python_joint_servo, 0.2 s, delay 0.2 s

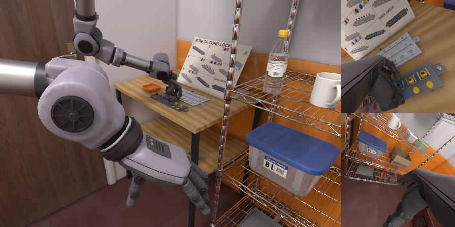R joints -58 0 137 0 -42 0, 167 -271 969, 0 0 -100, 100 0 0, 96, tips 15 -12 123, 26 105 124, 5 106 125, -16 106 122, -40 102 103. L joints -17 22 85 1 -50 47, 314 466 816, -17 -9 -98, -77 -61 19, 5, tips 15 -31 108, 22 -59 110, 5 -44 68, -12 -41 60, -27 -38 55. Torso joints 638. Base. Camera 131 -546 1273, 15 88 -45, 98 -17 -1
right.servo_j([-1.010, -0.001, 2.393, -0.001, -0.737, 0.000])
right.gripper.move(0.096)
right.move_thumb(0.015, -0.012, 0.123)
right.move_index(0.026, 0.105, 0.124)
right.move_middle(0.005, 0.106, 0.125)
right.move_ring(-0.016, 0.106, 0.122)
right.move_little(-0.040, 0.102, 0.103)
left.servo_j([-0.299, 0.383, 1.483, 0.009, -0.867, 0.828])
left.gripper.move(0.005)
left.move_thumb(0.015, -0.031, 0.108)
left.move_index(0.022, -0.059, 0.110)
left.move_middle(0.005, -0.044, 0.068)
left.move_ring(-0.012, -0.041, 0.060)
left.move_little(-0.027, -0.038, 0.055)
torso.move(0.638)
base.move(0.000, 0.000, 0.000)

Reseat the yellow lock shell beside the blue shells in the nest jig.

left.servo_j([-0.313, 0.395, 1.523, 0.018, -0.894, 0.834])
left.gripper.move(0.006)
left.move_index(0.023, -0.062, 0.110)
left.move_middle(0.005, -0.044, 0.074)
left.move_ring(-0.011, -0.040, 0.066)
left.move_little(-0.027, -0.038, 0.059)
